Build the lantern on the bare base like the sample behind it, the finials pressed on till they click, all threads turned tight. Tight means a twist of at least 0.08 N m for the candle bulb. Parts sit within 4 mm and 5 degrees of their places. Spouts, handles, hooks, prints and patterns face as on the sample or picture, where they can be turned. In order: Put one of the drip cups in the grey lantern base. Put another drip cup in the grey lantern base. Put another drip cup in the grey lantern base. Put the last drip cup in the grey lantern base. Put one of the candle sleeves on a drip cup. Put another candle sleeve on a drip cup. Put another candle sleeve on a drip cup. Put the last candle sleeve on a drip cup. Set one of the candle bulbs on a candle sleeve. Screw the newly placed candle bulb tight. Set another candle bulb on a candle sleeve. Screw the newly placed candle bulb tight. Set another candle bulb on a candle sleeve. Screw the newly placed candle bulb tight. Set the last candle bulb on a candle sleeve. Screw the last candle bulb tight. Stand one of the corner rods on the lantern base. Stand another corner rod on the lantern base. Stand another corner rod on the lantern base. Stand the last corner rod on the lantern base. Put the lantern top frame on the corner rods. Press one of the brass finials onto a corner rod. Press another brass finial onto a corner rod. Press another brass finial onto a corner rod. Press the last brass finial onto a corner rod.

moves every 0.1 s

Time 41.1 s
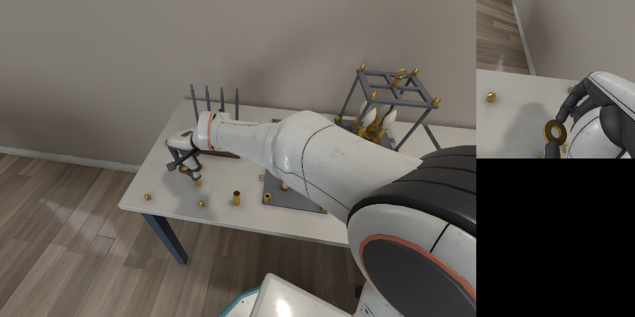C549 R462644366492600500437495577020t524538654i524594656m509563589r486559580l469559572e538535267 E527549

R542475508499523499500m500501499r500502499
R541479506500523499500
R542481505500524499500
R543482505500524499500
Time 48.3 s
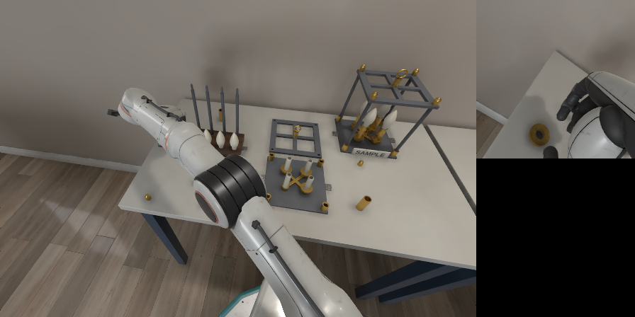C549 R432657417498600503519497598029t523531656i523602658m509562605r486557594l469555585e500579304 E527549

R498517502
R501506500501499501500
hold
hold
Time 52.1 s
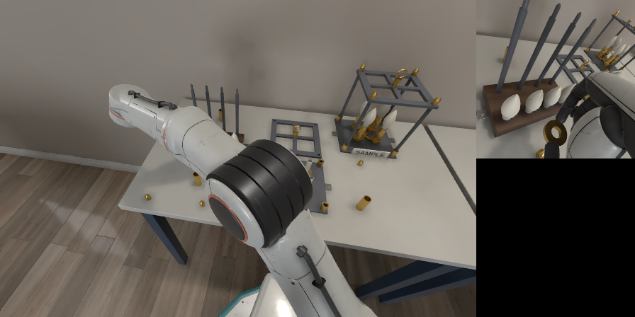C549 R467640388498599510590497544020t524537654i524594656m509564589r486560580l469560572e509556289 E527549

R557498477499534499500
R557499478499534499500
R559499478498535499500
R558499478498534499500
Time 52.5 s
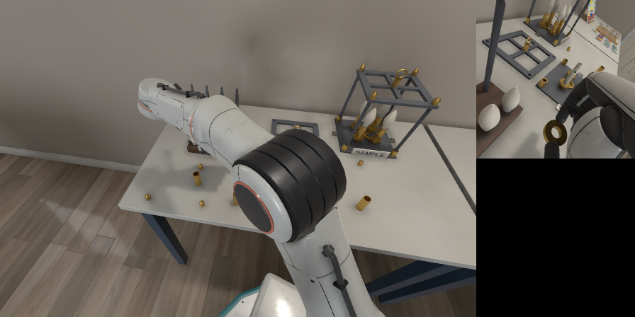C549 R489640380502599510600498501020t524537654i524594656m509564589r486560580l469560572e517551289 E527549

R558500478499533498500
R558501479499531498500
R559501479499530499500
R559501479499528499500
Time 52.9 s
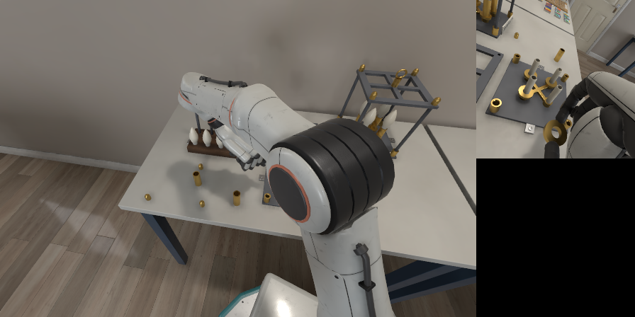C549 R517640370506599509587499452020t524537654i524594656m509564589r486560580l469560572e526548289 E527549

R558502479499526499500t500508497
R556503480498523499500
R552503481499519499500
R541505485499514498500
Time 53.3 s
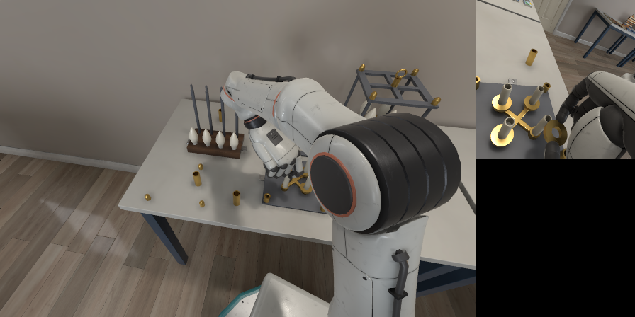C549 R539642362509599506568498427020t523538654i524594656m509564589r486560580l469560572e536544287 E527549

R529506489499509498500
R515504494499504499500
hold
hold
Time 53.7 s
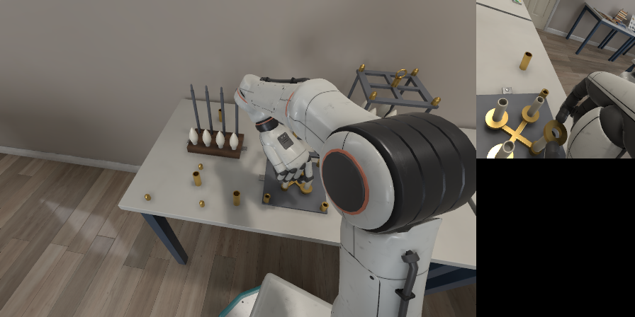C549 R545643360510599504564497423020t523538654i524594656m509564589r486560580l469560572e539543287 E527549

hold
R501500499499500499500
R501502500499500498500
R501504500
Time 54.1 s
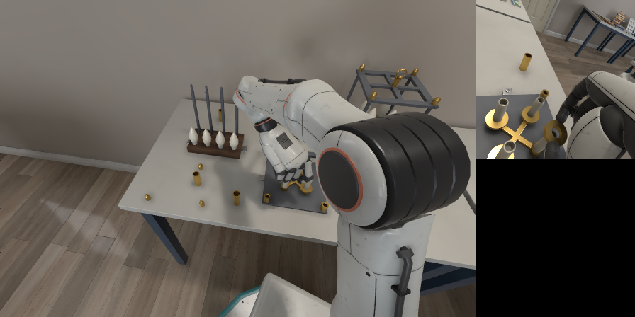C549 R545644360512599503564495423020t523538654i524594656m509564589r486560580l469560572e539544288 E527549

R500506499
R500507499
R500509499
R501514499
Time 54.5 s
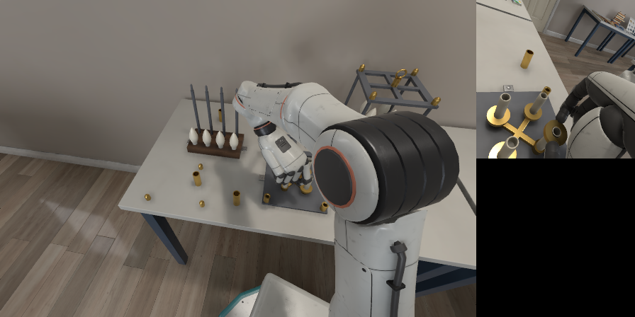C549 R545648360512599503564495423020t523538654i524594656m509564589r486560580l469560572e538545289 E527549

R501520499
R501523499
R501523499
R501521498
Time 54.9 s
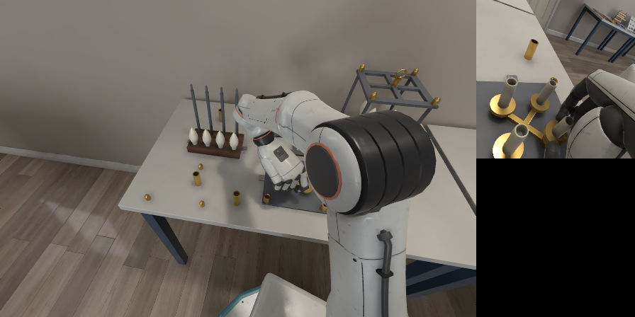C549 R545659360512599503564495423020t523538654i524594656m509564589r486560580l469560572e537547293 E527549

R501517498
R500509499
hold
hold
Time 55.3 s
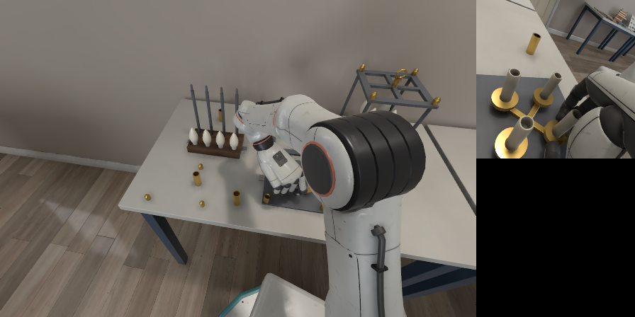C549 R545663360512599503564495423020t523538654i524594656m509564589r486560580l469560572e537548295 E527549

R501499499500500501500
hold
Rt500503499i500496499
R500498499t500499500i500499500
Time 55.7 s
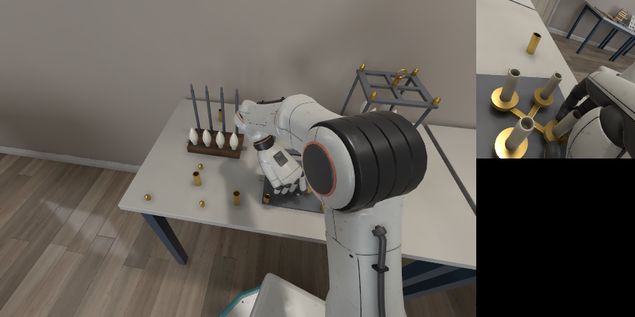C549 R545663360511599503564495423021t523537654i524595657m509564589r486560580l469560572e537548294 E527549

R501490499i500501500
R501476499t500499500i500502500
R501464499t500498500i500502500
R500459499t500497500i500503500
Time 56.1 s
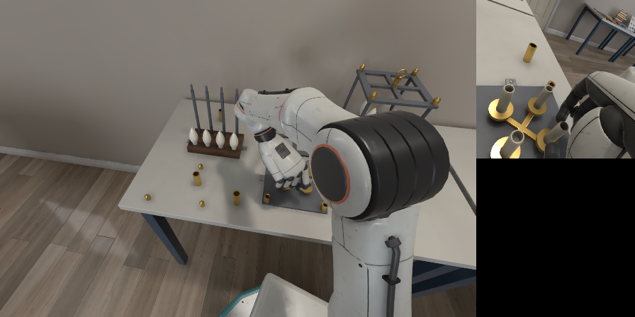C549 R545654360511599504564496423023t523536654i524596657m509564589r486560580l469560572e538546291 E527549

R501467499t499495502i499506501m500499506r500500504l501497503
R501484499m500499508r500498505l500498504
Rt500498502i499503501m500499508r500497510l501497508
Rt500499501m500500508l500499505
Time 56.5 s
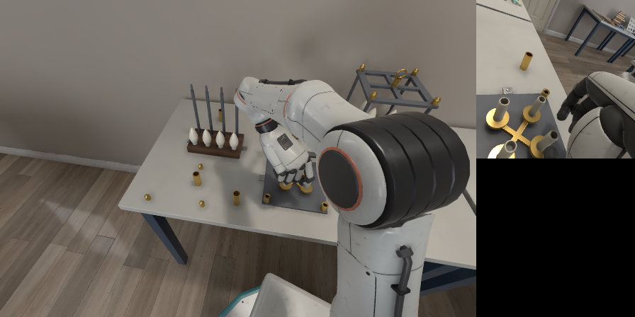C549 R545645360511599503564496423030t523531656i523602658m509563597r486558586l469557577e539544288 E527549

Rm500499508r499500505
R504494498t501505499i501495499m500499507r500500505l501499505
R510483495t501505498
R521476491500496500500
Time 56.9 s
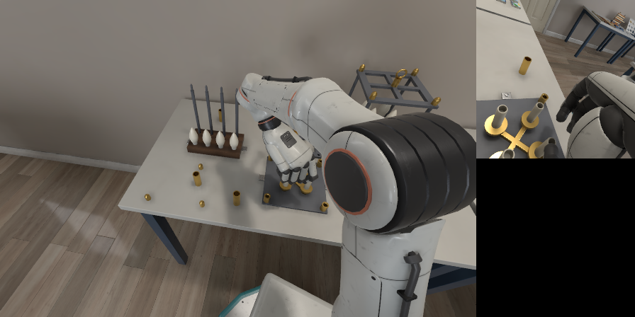C549 R547642359511599503564495423024t524534655i524598657m509561606r486557593l470555584e540543286 E527549

R535476487499490501500i500498499
R547481483498484502500t500501500
R554487481497479501500t500501500
R556494481496476501500
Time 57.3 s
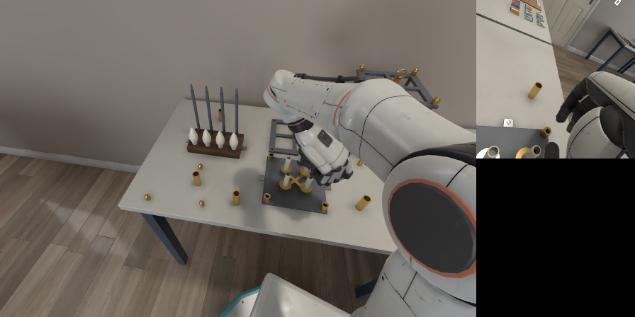C549 R568634352507600503583496444022t524536655i524597656m509561606r486557594l470555585e547536271 E527549

R556500481496474500500
R557506481497475500500
R555512481497477499500
R552518482498483499500
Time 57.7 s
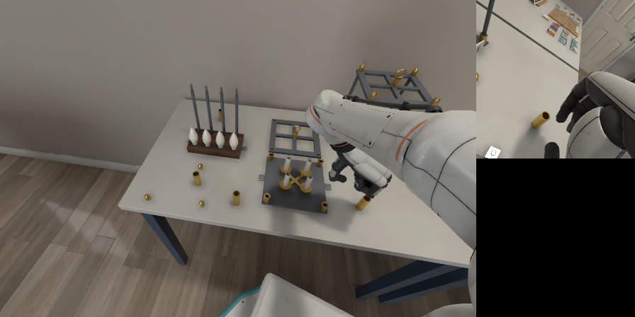C549 R589637345504600500596496473021t524536654i524597656m509561606r486557594l470555585e551532255 E527549

R546524484499490498500
R536525487499495498500
R524524491
R513517495
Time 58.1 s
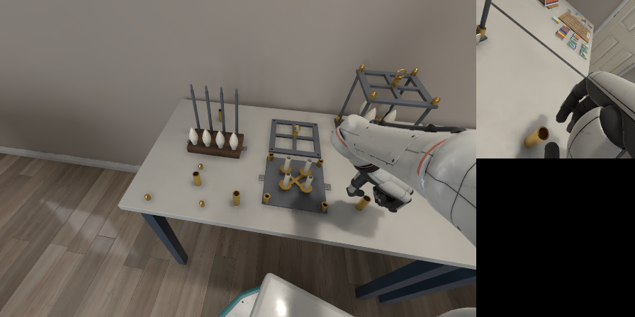C549 R605648339504600498599495484021t524536654i524597656m509561606r486557594l470555585e552532253 E527549

R505508498
hold
hold
R502508504501501499500
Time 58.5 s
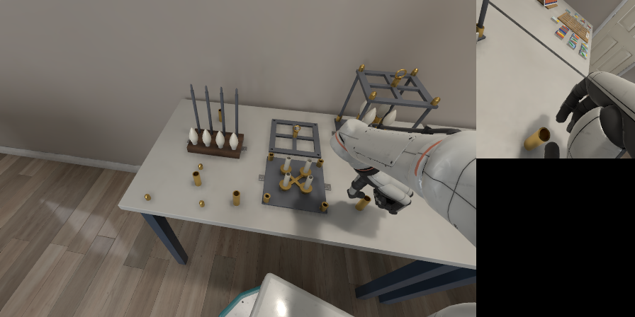C549 R606649339505600498598494483021t524536654i524597656m509561606r486557594l470555585e553532255 E527549

R504517507
R503521505
R501518501
R500511499
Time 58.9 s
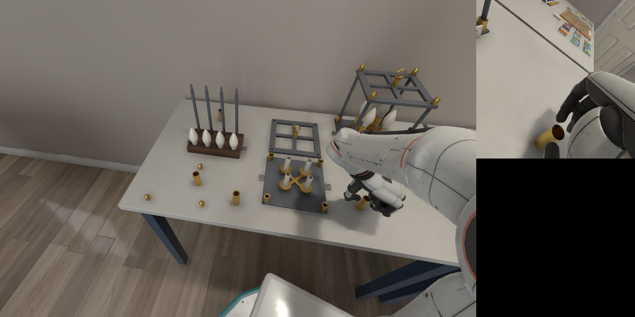C549 R607658341506600499598494482021t524536654i524597656m509561606r486557594l470555585e554533262 E527549

hold
hold
hold
hold
R500500499t501505500i501495500
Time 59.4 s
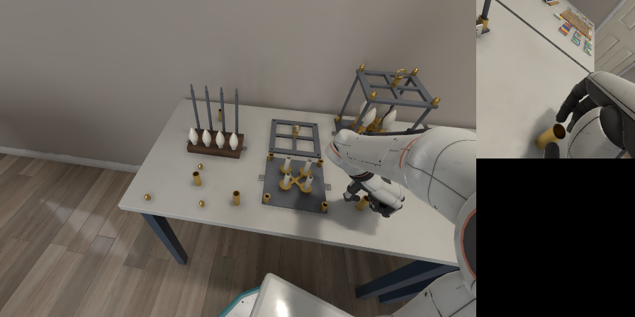C549 R607658341506600499598494482021t524537654i524596656m509561606r486557594l470555585e554533262 E527549

R501501499
Ri501495500
Rt500502500i500495500
Ri500495500
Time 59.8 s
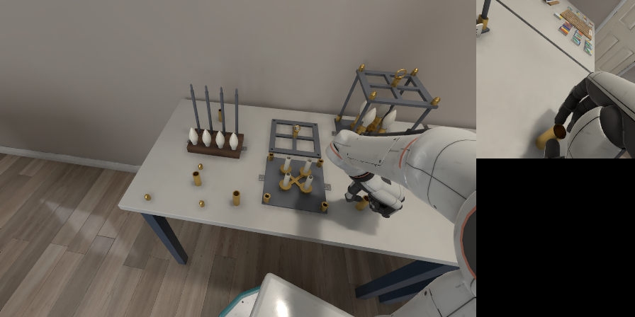C549 R607658341506600499598494482013t524542655i525589656m509561606r486557594l470555585e554533262 E527549

Rt500502500i500495500
Rt500503500i501495500
Rt500504500i501495500
Rt500500499i500499500
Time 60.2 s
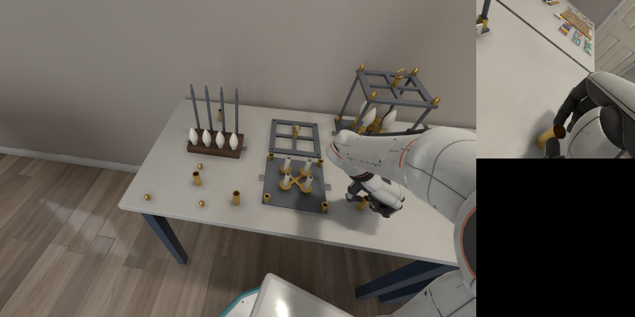C549 R607658341506600499598494482009t524543655i526585657m509561606r486557594l470555585e554533262 E527549

Rt500503498i500498498m500500497r500500498l500500498
Rt501506497i501495497m500499495r500500496l501500496
Rt501507498i501494497r500500496
R500498500t501508498i501493497m500500495r500500496l501501496
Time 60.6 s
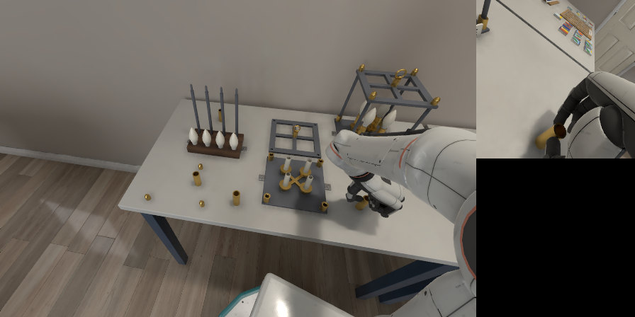C549 R607658341506600499598494482007t525544654i525585656m509561601r486557590l470555581e554533262 E527549

R499492500m500500495r499500496l501501496
R498485501500498500500i501493497m500500495r499500496
R492476506500494500500m500500496r500501496l500501497
R484469512500490500500m500500496r500501496l500501497
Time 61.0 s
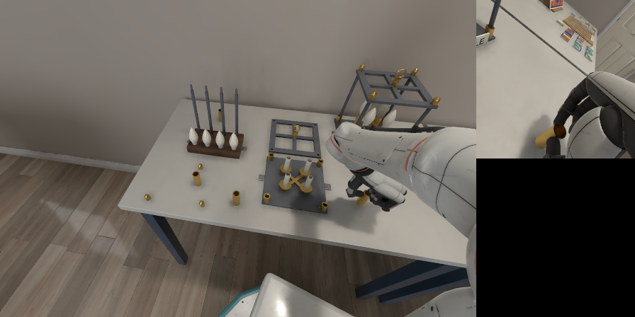C549 R604651343506600500599494488007t525545654i525585656m509561595r486558585l470557576e553532258 E527549

R476463519500484500500m500500496r500501496l500501497
R469461524500479501500
R465461528500475501500m500501497r500501497l500501498
R463465531500472500500
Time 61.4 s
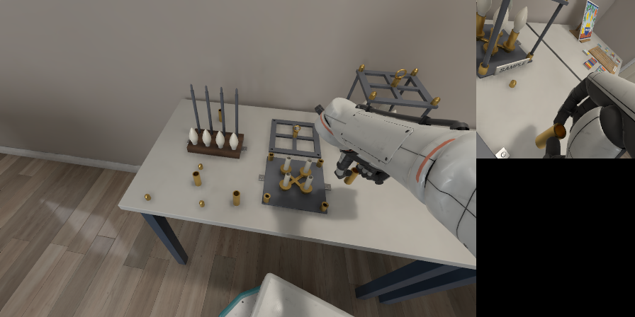C549 R591634355507600501597493521008t525545654i525585656m509562591r486558581l469558573e551531248 E527549

R460471533500472500500m500502498r499502498l500501498
R459479534500473501500
R459490535501476502500
R462501531501481502500m500501500r500502499l500501500
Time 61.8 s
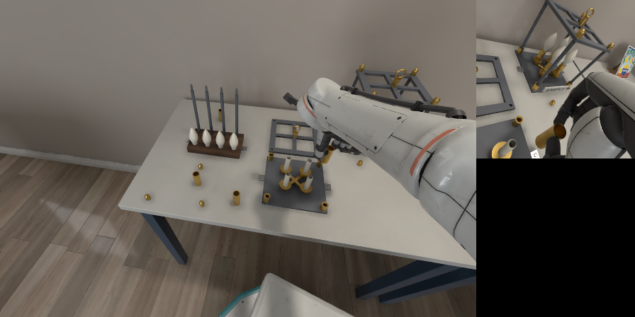C549 R573627370506600502583494556008t525545654i525585656m509563589r486560580l469559572e551531247 E527549

R472512522501487501500
R483517514501492501500
R493513506501496501500
hold
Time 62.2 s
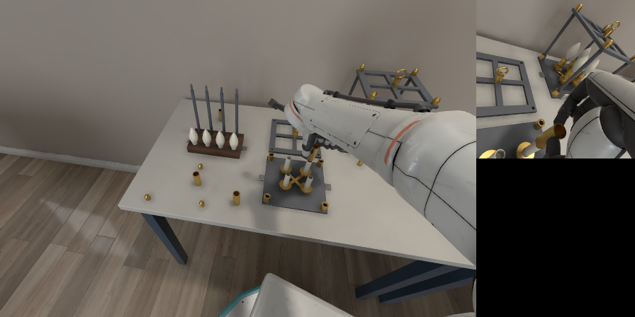C549 R566632375506600503576494564009t525545654i525585656m509564589r486561579l469560572e550532253 E527549

hold
hold
R501503498
R500505497
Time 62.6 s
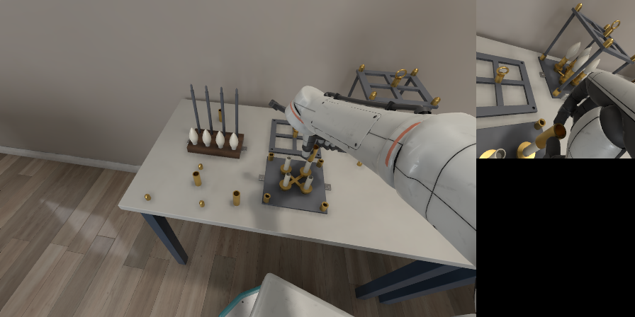C549 R566633375505600503577494564009t525545654i525585656m509564589r486561579l469560572e550532252 E527549

R500507498
R501507499
R501510499
R500513499
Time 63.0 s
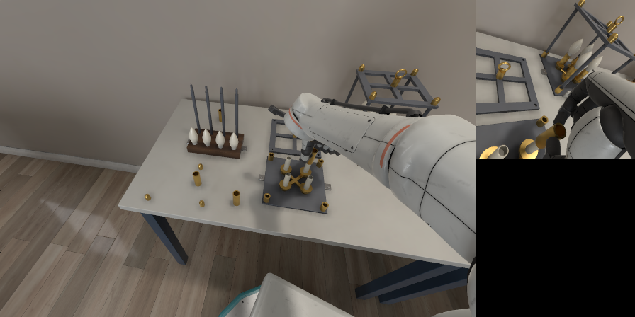C549 R566637375505600503577494564009t525545654i525585656m509564589r486561579l469560572e550532254 E527549

R500519499
R500524499
R501526499
R500521500500500500500
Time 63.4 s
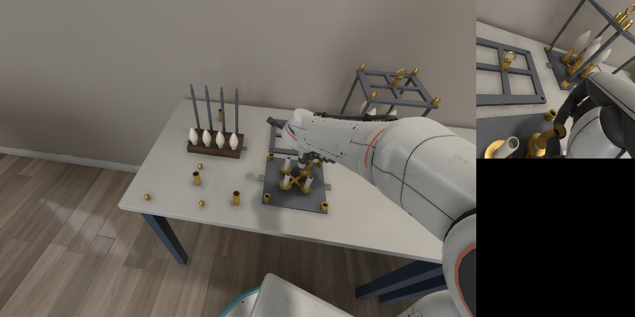C549 R566648375505600503577494564009t525544654i525585656m509564589r486561579l469560572e550532258 E527549

R500512499
R500503499
hold
hold
Rt501505498i501494498
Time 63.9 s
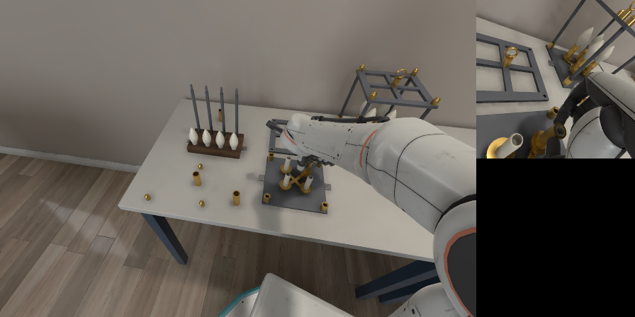C549 R566650375505600503577494564009t524545654i525585656m509564589r486561579l469560572e549533260 E527549

R500496499t500502499i500498499
R500487499t500499500i500501500
R499478499t500499500
R490477498500498500500t500498500i500502500
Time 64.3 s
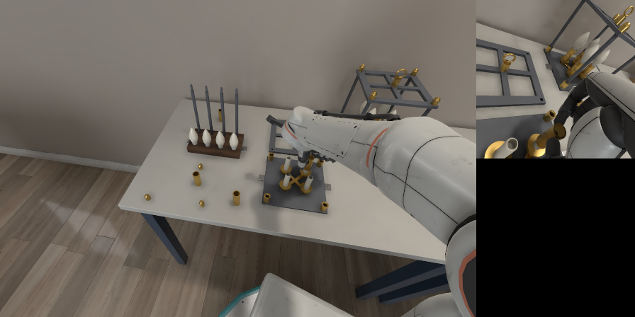C549 R566644375505600503576494564011t524543654i525587657m509564589r486561579l469560572e549532258 E527549

R478482497500496500500t500497500
R462485495500493500500t500494500i500504498m500499502r500499502l500499502
R450488493500490500500t500494500i500503497m500499508r500500505l501496504
R444488493500487501500m500497510r500499506l501498504
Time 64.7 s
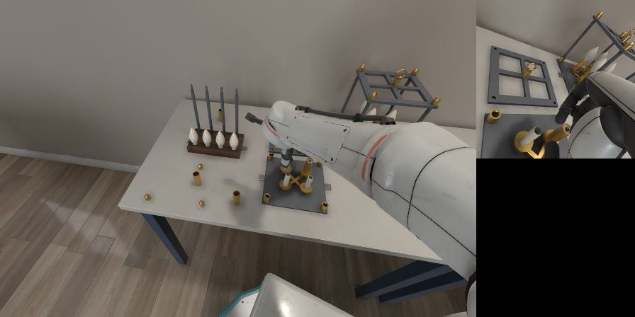C549 R548638373506600504568493573020t524537654i525595656m509562595r486561583l469557575e549532253 E527549

R443491493499484501500m500498510r500495507l501498507
R442494493500482501500m499500508r500496506
R442498492500482501500r500498506l501499503
R442505493500482502500t500501500m500501503r500501505l501500502
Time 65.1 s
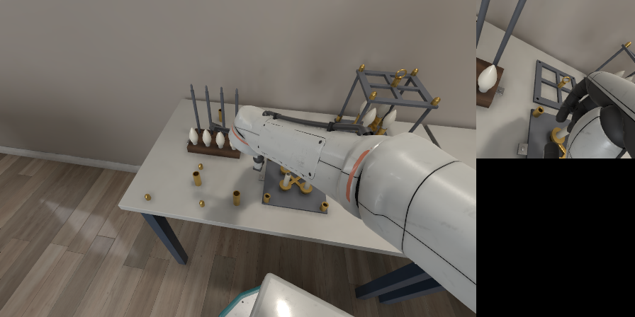C549 R523636371505600506547493588022t524536654i524597656m509562604r486557591l469556581e549532250 E527549

R442510495499481502500r500500503l501500502
R443512495499481502500m500500501r500500502l500500503
R442511495500482502500
R442510495500483502500l500500502
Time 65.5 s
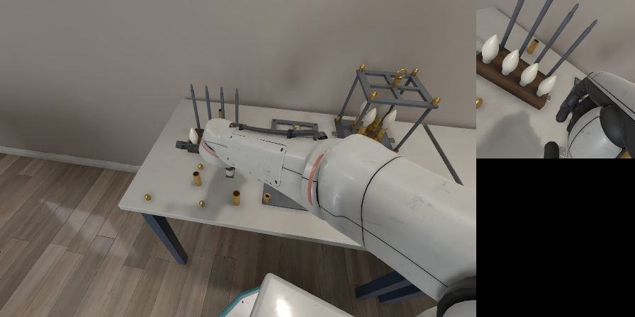C549 R501640369503600506525493597021t524537654i524597656m509562605r486557594l469556584e545532254 E527549

R442510495500484502500
R444511496500486502500
R449512496500488502500
R460512497500491502500
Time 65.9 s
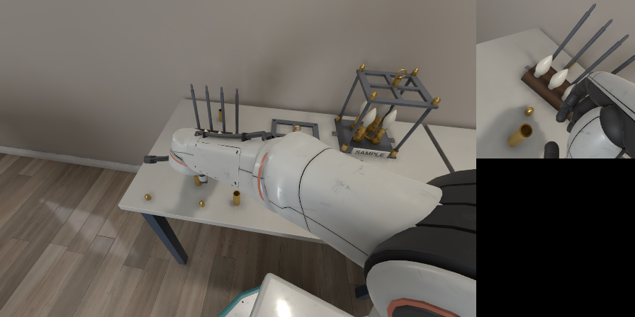C549 R475646367502600506503494600021t524537654i524597656m509562605r486557594l469556585e538534260 E527549

R473511497500495502500
R486507498
hold
hold
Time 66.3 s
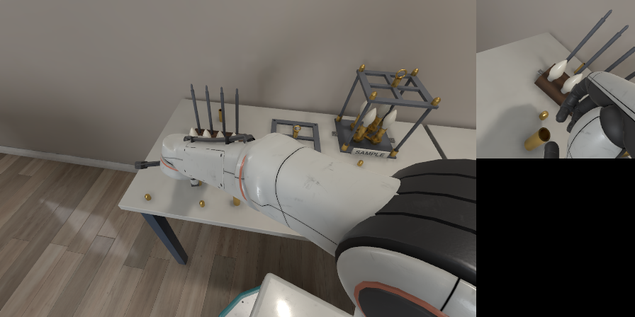C549 R469648367500600506500494600021t524537654i524597656m509562605r486557594l469556585e534535263 E527549

hold
R498509502500499501500
R494518504
R495522503
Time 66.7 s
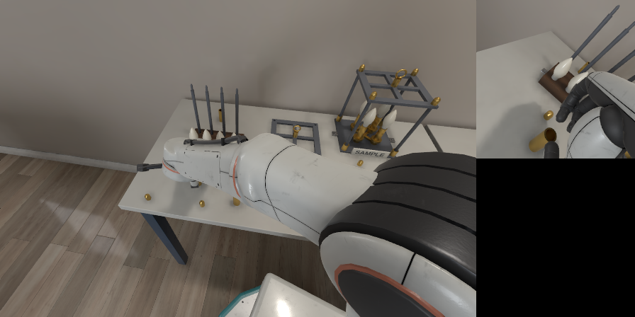C549 R467654368500600506500494600021t524537654i524597656m509562605r486557594l469556585e532536265 E527549

R499519500500500500500
R501510499
hold
hold
hold
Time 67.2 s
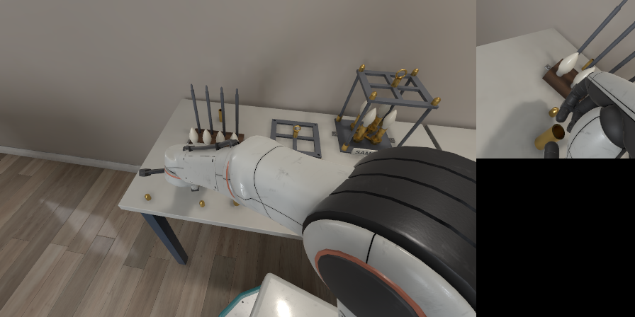C549 R467658368500600506499494600021t524537654i524597656m509562605r486557594l469556585e530537268 E527549

hold
R501500500t500505500i500496500
R501501500
Ri500496500
Ri500496500
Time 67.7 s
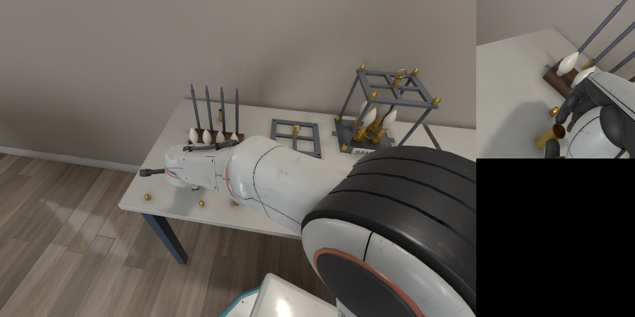C549 R467658368500600506500494600015t524541654i524593656m509562605r486557594l469556585e530537268 E527549

Rt500501500i500496500
Rt500502500i501495500
Rt500503500i501495500
Rt500503500i501495500
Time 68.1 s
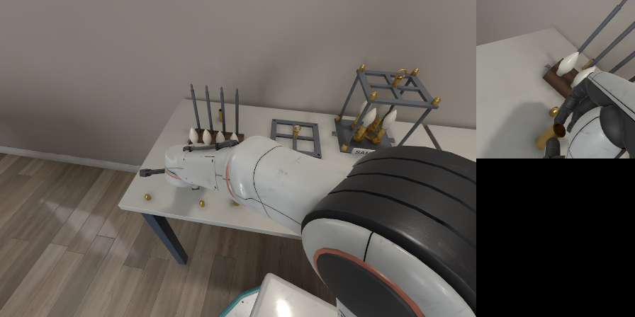C549 R467658368500600506499494600010t524544655i525588657m509562605r486557594l469556585e530537268 E527549

Rt500498500i500495500
Rt500501499i500498499r500500499l501500499
Rt500504498i500497498m500500496r500501496l501500497
Rt501508497i501495497r500500496l501501496
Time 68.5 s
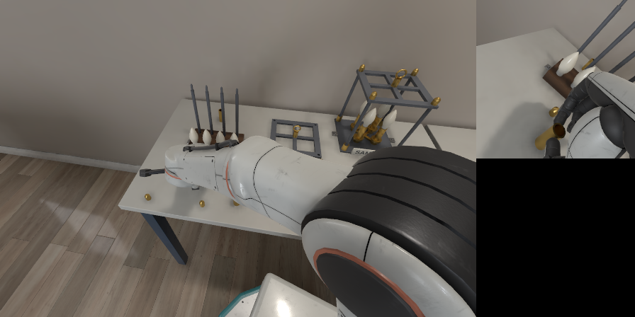C549 R467658368500600506500494600009t524543654i525586656m509562603r486557591l470556583e530537268 E527549

R501498499m500500495r500500496l501501496
R501492499t501508498i501493498m500500495r500500496l501501496
R504485500500501500500r500500496
R515479502500503500500m500500496r500501496l500501497
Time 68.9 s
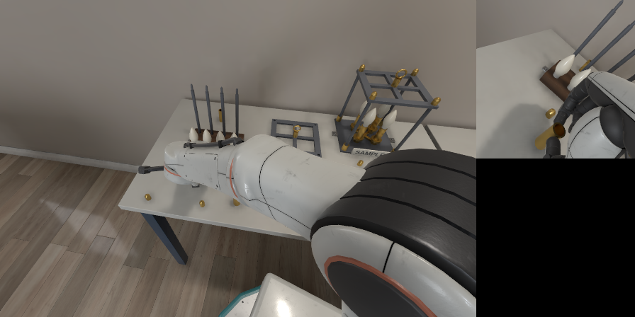C549 R468655368500600506500494600008t524545654i525586657m509562598r486557587l470557578e531536267 E527549

R528476503500506500500i501493497m500500496r500501496l500500497
R541472505500511500500m500500496r499501496l500501497
R549470506499514500500m500500496r499501496l500501497
R553470507499516500500m500501496l500501497
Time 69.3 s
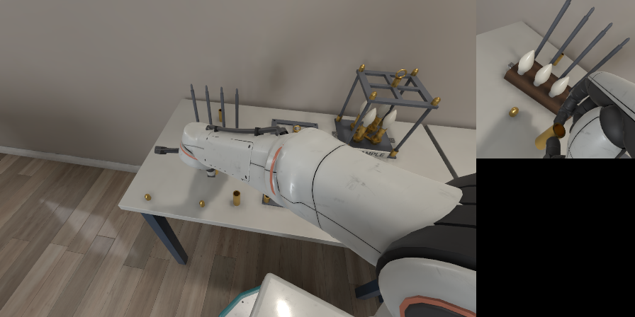C549 R486642371500600506517495598008t524545654i525586657m509562592r486558581l469559574e539533260 E527549

R554471507500518499500
R555472506500520499500m500502498r500502498l500501499
R555474506499520499500
R556476507499520499500
